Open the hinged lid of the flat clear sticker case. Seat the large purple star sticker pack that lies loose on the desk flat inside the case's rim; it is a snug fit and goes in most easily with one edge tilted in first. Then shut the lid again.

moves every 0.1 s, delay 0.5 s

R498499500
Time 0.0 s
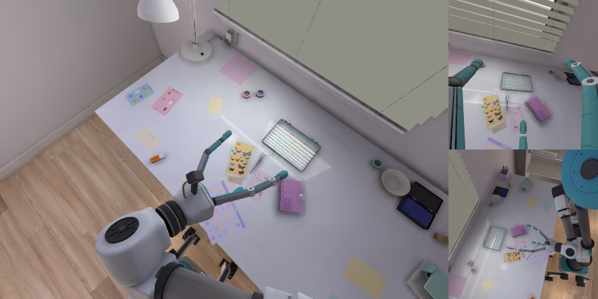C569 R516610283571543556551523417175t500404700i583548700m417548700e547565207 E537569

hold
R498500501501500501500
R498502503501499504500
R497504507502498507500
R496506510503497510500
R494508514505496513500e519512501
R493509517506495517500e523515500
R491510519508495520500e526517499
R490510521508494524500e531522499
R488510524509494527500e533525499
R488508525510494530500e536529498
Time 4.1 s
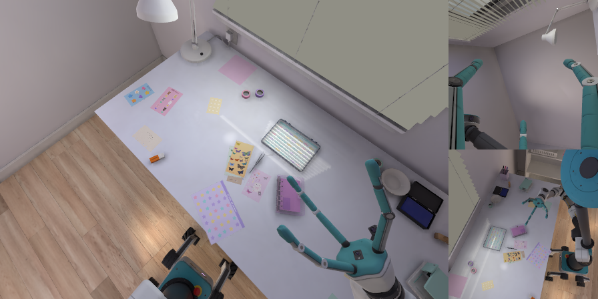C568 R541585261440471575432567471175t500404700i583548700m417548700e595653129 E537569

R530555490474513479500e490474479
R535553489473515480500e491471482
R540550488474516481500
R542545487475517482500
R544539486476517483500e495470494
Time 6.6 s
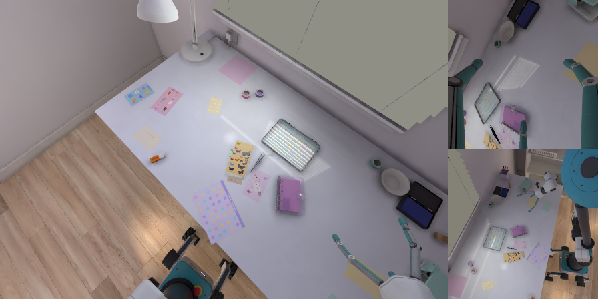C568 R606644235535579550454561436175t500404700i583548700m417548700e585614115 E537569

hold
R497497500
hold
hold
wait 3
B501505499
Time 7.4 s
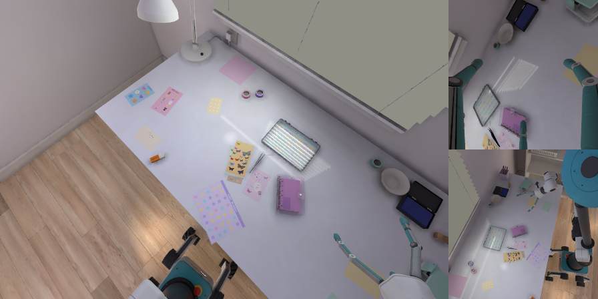C568 R606644236536579550454561436175t500404700i583548700m417548700e585613115 E537569

B504513498
B506523496
B509532495
B511540494
B513547493
R498498501 B515553492
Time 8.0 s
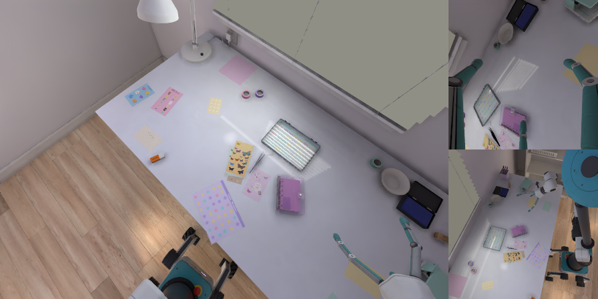C568 R605644236536579550453561436175t500404700i583548700m417548700e584613117 E537569

B517559491
B518563490
B519567490
B519570489
B520571489
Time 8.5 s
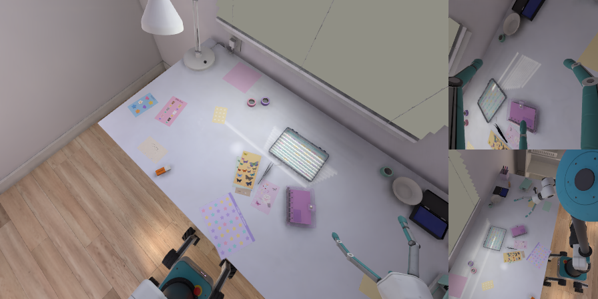C568 R604644237536579550454561436175t500404700i583548700m417548700e584612117 E537569

B520571489
B520570489
B519568490
B518565490
B517560491
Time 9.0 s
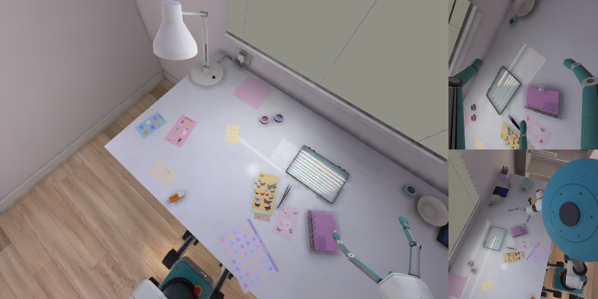C568 R605643236536579550454561436175t500404700i583548700m417548700e585612116 E537569

B516554492
B514548493
B511541493
B509533495
B506524496
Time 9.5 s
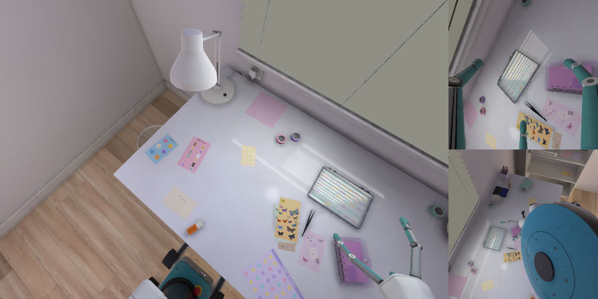C568 R606643235536579549454561436175t500404700i583548700m417548700e586613115 E537569

B504515498
hold
hold
hold
hold
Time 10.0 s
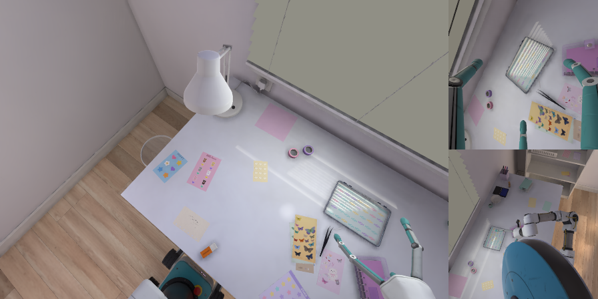C569 R607643235536579549454561436175t500404700i583548700m417548700e587614114 E537569

hold
hold
B500500500 E493500
E472500
E441500
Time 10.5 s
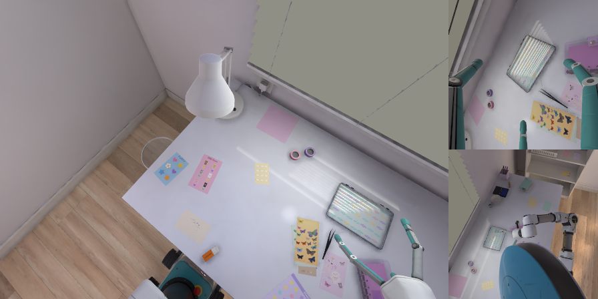C568 R606644235536579550453561436175t500404700i583548700m417548700e585614115 E537569

R499499499 E406500
E376500
E357500
E349500
E355500
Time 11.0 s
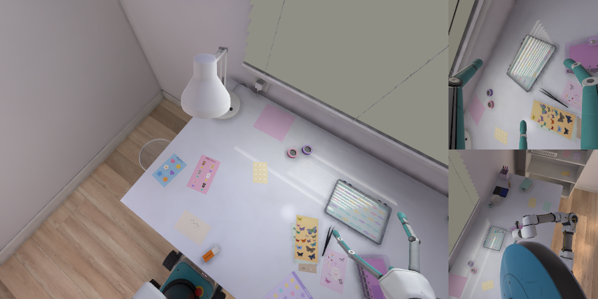C568 R606643245531579552459561432175t500404700i583548700m417548700e596613123 E532569

E373500
E402500
R499498499 E438500
hold
hold
